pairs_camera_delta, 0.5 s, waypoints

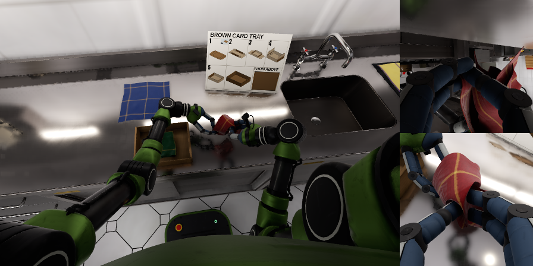R 142 -24 734, -33 -26 91, 82 -55 14, 1, tips 0 -11 145, 12 8 146, -12 6 146. L 61 -9 839, 73 68 10, 65 -73 24, 0, tips 0 5 146, 12 -1 147, -12 -4 148. Base. Camera 813, 0 -48 -88

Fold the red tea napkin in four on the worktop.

R: position x=+0 y=+0 z=+0 grip=-1 thumb thumb_x=+0 thumb_y=+10 thumb_z=-4 index index_x=+0 index_y=-6 index_z=-3 middle middle_x=+0 middle_y=-7 middle_z=-3 | L: position x=-8 y=-5 z=+11 rotation rx=-0.2 ry=-0.3 rz=+2.5 thumb thumb_x=+0 thumb_y=-13 thumb_z=-6 index index_x=+0 index_y=+9 index_z=-4 middle middle_x=+0 middle_y=+12 middle_z=-6 | base forward=+0 left=-1 turn_left=+0.0
